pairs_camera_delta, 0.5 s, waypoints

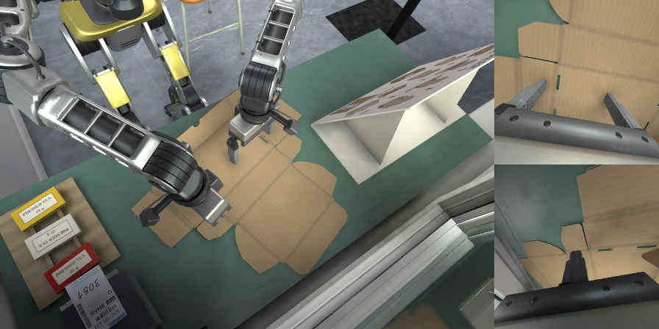R -65 96 632, 22 44 87, -72 -53 45, 0. L 10 -50 744, -5 47 88, -68 63 -37, 110. Base. Camera 663, 11 -42 -90

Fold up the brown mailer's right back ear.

R: position x=-44 y=+57 z=-2 rotation rx=-11.5 ry=-3.7 rz=+1.0 grip=+1 | L: position x=-4 y=+5 z=+15 rotation rx=+0.6 ry=-0.2 rz=+1.0 grip=+1 | base forward=+0 left=+0 turn_left=+0.0
